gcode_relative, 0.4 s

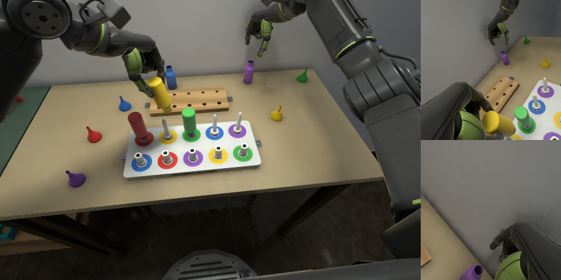R 716 -214 144, 1 15 -99, 93 36 6, 37, tips 15 11 125, 15 82 126, 7 44 74, -10 40 66, -21 39 60. L 468 74 206, -9 -21 -97, -88 47 -2, 17, tips 15 -24 124, 16 -68 125, 7 -45 63, -10 -43 56, -22 -42 51. Base. Camera 98 -8 485, 60 -6 -80, -10 -99 0

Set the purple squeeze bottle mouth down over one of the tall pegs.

T1 G91 G1 X4.4 Y-2.9 Z-30.6 A-6.2 B-2.9 C2.6 S36.6
T2 G91 G1 X1.3 Y2.2 Z-23.1 A10.7 B-4.6 C-5.9 S1.9
